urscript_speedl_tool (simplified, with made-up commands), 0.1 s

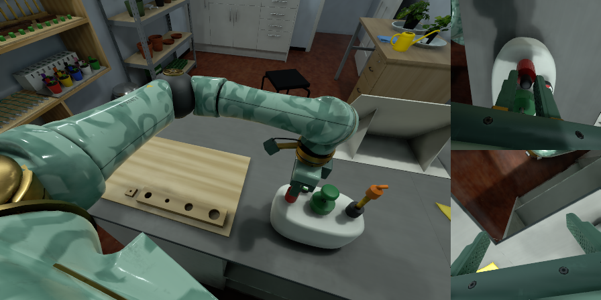R 368 408 -57, 0 100 0, -82 0 57, 110. L 176 418 260, 0 100 1, 39 -1 92, 24. Base. Head 35 47. Camera 597, 0 74 68, 100 0 0

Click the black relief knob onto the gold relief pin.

right: speedl(in_tool([0.000, 0.000, 0.000, 0.00, 0.00, 0.00]), a=5)
right: rq_move(0)
left: speedl(in_tool([0.002, 0.000, -0.121, 0.00, 0.00, 0.00]), a=5)
left: rq_move(200)
set_base([0.000, 0.000, 0.00])
set_head([0.00, 0.00])
